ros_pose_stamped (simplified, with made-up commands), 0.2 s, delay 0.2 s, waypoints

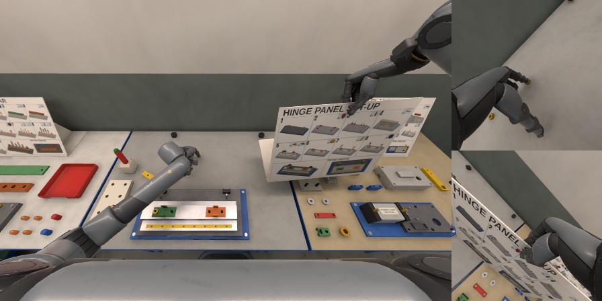R 491 -362 393, -28 -2 -96, 94 22 -28, 0, tips 17 38 123, 24 52 125, 6 50 122, -13 47 121. L 546 167 24, -6 1 -100, -98 18 6, 71, tips 17 13 122, 29 -105 124, 6 -43 74, -13 -40 67. Base. Head 0 52. Camera 125 -1 665, 61 0 -79, 0 -100 0
right_pose: {position: {x: 0.4914, y: -0.3616, z: 0.3928}, orientation: {x: -0.618, y: -0.773, z: 0.097, w: 0.103}}
right_gripper: {position: 0.0000}
right_thumb: {thumb_x: 0.0172, thumb_y: 0.0376, thumb_z: 0.1231}
right_index: {index_x: 0.0239, index_y: 0.0518, index_z: 0.1253}
right_middle: {middle_x: 0.0056, middle_y: 0.0504, middle_z: 0.1215}
right_ring: {ring_x: -0.0126, ring_y: 0.0474, ring_z: 0.1208}
left_pose: {position: {x: 0.5458, y: 0.1672, z: 0.0235}, orientation: {x: 0.641, y: -0.767, z: -0.020, w: 0.019}}
left_gripper: {position: 0.0709}
left_thumb: {thumb_x: 0.0166, thumb_y: 0.0130, thumb_z: 0.1218}
left_index: {index_x: 0.0290, index_y: -0.1054, index_z: 0.1237}
left_middle: {middle_x: 0.0056, middle_y: -0.0434, middle_z: 0.0744}
left_ring: {ring_x: -0.0131, ring_y: -0.0404, ring_z: 0.0666}
base: {forward: 0.0000, left: 0.0000, turn_left: 0.000}
head: {pan: 0.000, tilt: 0.909}

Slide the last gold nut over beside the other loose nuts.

right_pose: {position: {x: 0.4919, y: -0.3610, z: 0.3936}, orientation: {x: -0.619, y: -0.773, z: 0.095, w: 0.100}}
right_thumb: {thumb_x: 0.0217, thumb_y: 0.0675, thumb_z: 0.1081}
right_index: {index_x: 0.0218, index_y: 0.0324, index_z: 0.1162}
right_middle: {middle_x: 0.0056, middle_y: 0.0463, middle_z: 0.1198}
right_ring: {ring_x: -0.0126, ring_y: 0.0431, ring_z: 0.1187}
left_pose: {position: {x: 0.5127, y: 0.2029, z: 0.0209}, orientation: {x: 0.642, y: -0.766, z: -0.027, w: 0.021}}
left_gripper: {position: 0.0697}
left_thumb: {thumb_x: 0.0169, thumb_y: 0.0125, thumb_z: 0.1223}
left_index: {index_x: 0.0281, index_y: -0.1019, index_z: 0.1252}
left_middle: {middle_x: 0.0056, middle_y: -0.0434, middle_z: 0.0745}
left_ring: {ring_x: -0.0133, ring_y: -0.0401, ring_z: 0.0661}
base: {forward: -0.0001, left: 0.0000, turn_left: 0.000}
